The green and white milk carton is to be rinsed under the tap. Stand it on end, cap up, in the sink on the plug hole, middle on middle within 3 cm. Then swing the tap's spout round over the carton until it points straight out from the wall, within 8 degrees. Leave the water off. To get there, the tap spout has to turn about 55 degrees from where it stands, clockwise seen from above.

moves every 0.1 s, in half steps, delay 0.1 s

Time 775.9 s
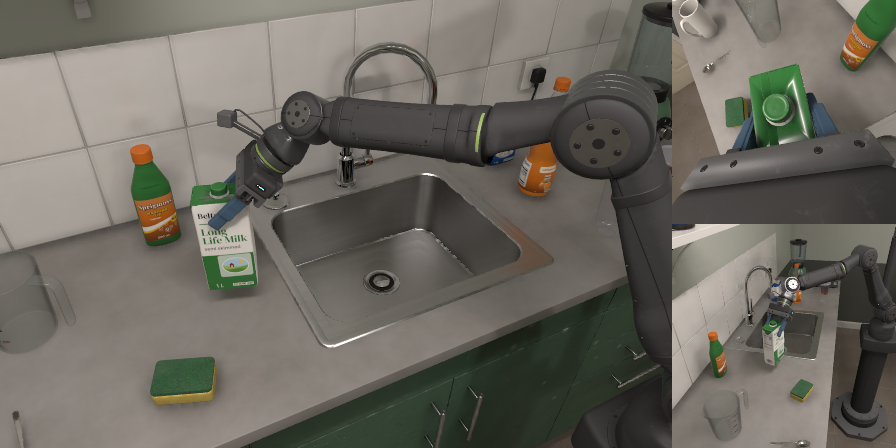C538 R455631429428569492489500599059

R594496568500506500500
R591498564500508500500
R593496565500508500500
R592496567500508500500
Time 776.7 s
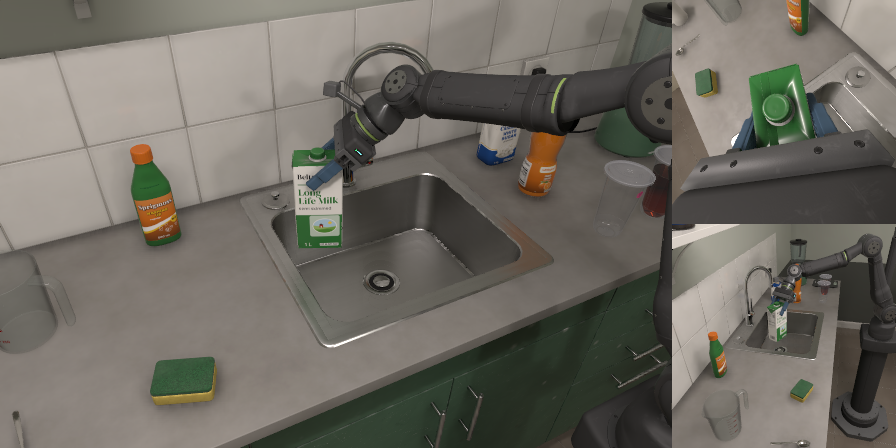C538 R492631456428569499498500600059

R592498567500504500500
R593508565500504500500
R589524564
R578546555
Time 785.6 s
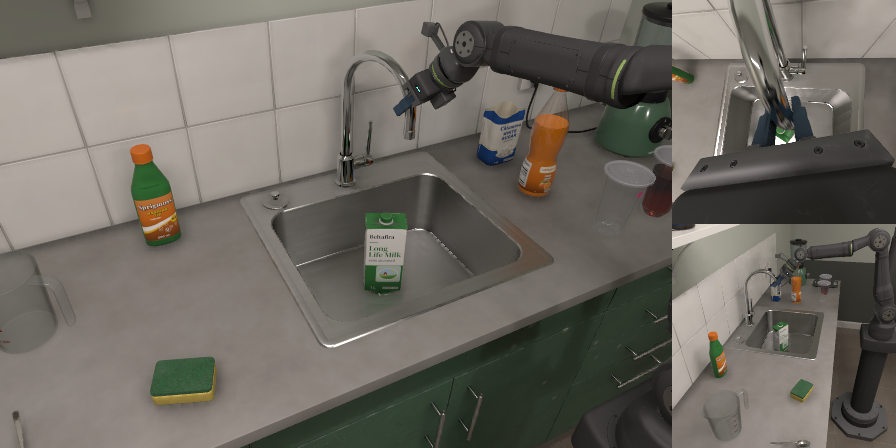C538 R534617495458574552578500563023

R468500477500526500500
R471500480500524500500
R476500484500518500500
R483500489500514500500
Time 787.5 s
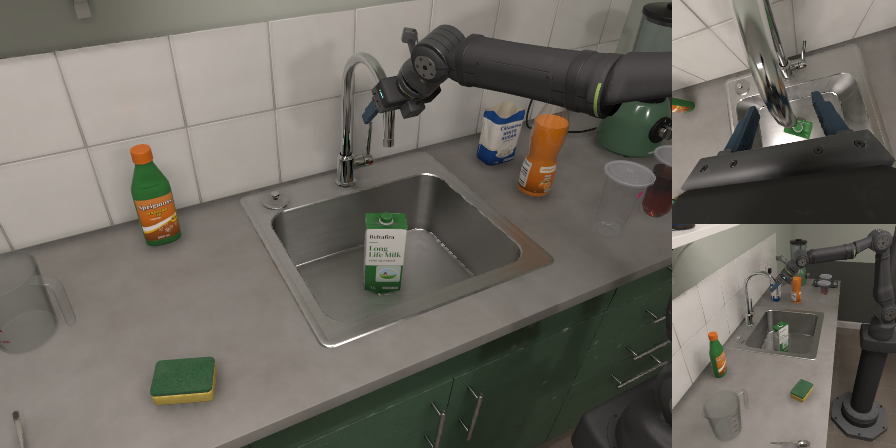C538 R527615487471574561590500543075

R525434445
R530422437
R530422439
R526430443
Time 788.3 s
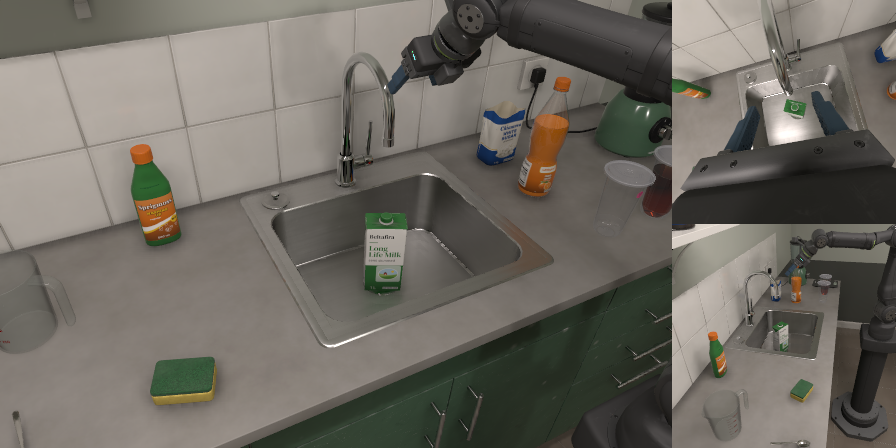C538 R535592469471574561590500543075

hold
hold
hold
hold
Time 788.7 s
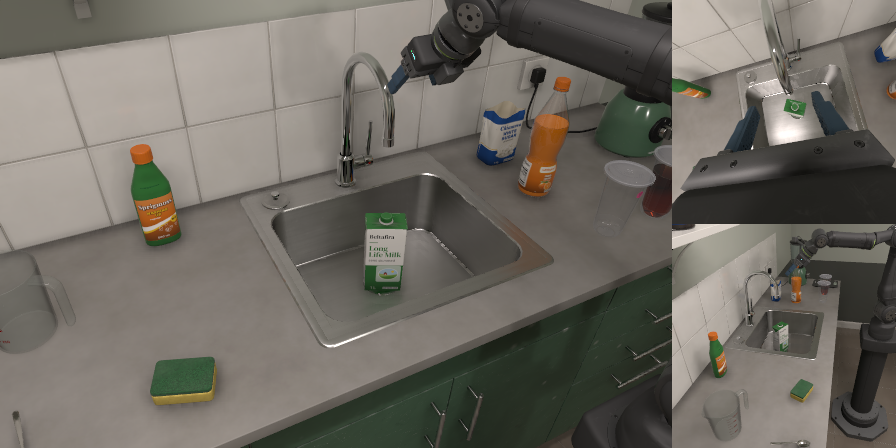C538 R535592469471574561590500543075

hold
hold
hold
hold
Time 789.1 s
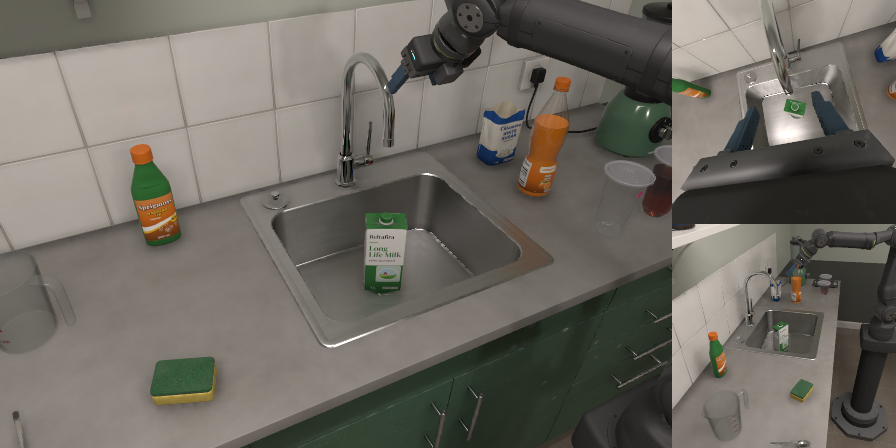C538 R535592469471574561590500543075

done
